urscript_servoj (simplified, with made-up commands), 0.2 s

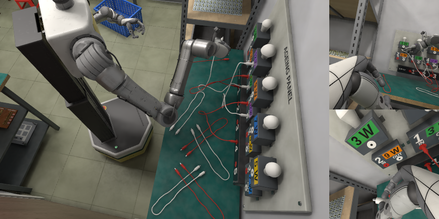R joints 27 30 -20 118 25 -75 122, 698 -167 1079, 46 80 -39, 66 -60 -46, 0, tips 18 38 122, 19 61 124, 7 49 67, -11 47 60. L joints -31 21 4 140 83 -48 -7, 360 187 940, 17 -84 -52, -90 8 -42, 11, tips 17 -32 122, 18 -70 124, 7 -47 80, -11 -44 71. Torso joints 797. Base. Camera 142 -787 1868, 15 42 -90, 92 -38 -2
right: servoj([0.4737, 0.5228, -0.3432, 2.0624, 0.4401, -1.3168, 2.1244])
right: rq_move(254)
right: set_thumb([0.018, 0.038, 0.122])
right: set_index([0.019, 0.061, 0.124])
right: set_middle([0.007, 0.049, 0.067])
right: set_ring([-0.011, 0.047, 0.060])
left: servoj([-0.5422, 0.3619, 0.0696, 2.4401, 1.4463, -0.8442, -0.1289])
left: rq_move(228)
left: set_thumb([0.017, -0.032, 0.122])
left: set_index([0.018, -0.070, 0.124])
left: set_middle([0.007, -0.047, 0.080])
left: set_ring([-0.011, -0.044, 0.071])
set_torso([0.797])
set_base([0.000, 0.000, 0.0000])

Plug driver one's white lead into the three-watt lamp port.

right: servoj([0.4738, 0.4605, -0.3166, 2.0827, 0.3793, -1.4009, 2.2560])
right: rq_move(255)
right: set_thumb([0.019, 0.047, 0.119])
right: set_index([0.021, 0.051, 0.119])
right: set_middle([0.007, 0.048, 0.068])
left: set_thumb([0.016, -0.032, 0.122])
left: set_index([0.018, -0.070, 0.123])
